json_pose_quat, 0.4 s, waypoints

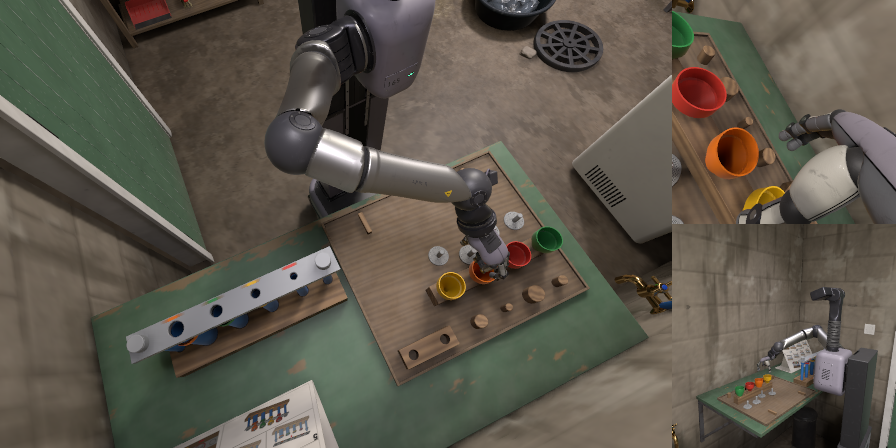R 541 -67 169, 0 -1 -100, 98 18 0, 71, tips 12 -2 104, 20 81 105, 5 81 106, -8 34 56. Base. Camera 574 -400 869, -33 15 -93, 49 87 -3
{"arm": {"position": [0.541, -0.067, 0.169], "rotation": [0.004, 0.641, 0.767, -0.004], "gripper": 0.071, "thumb": [0.012, -0.002, 0.104], "index": [0.020, 0.081, 0.105], "middle": [0.005, 0.081, 0.106], "ring": [-0.008, 0.034, 0.056]}, "base": [0.000, 0.000, 0.000]}

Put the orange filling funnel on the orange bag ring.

{"arm": {"position": [0.566, -0.044, 0.133], "rotation": [-0.004, 0.625, 0.781, 0.000], "thumb": [0.012, -0.003, 0.104], "middle": [0.006, 0.081, 0.105], "ring": [-0.008, 0.034, 0.055]}}
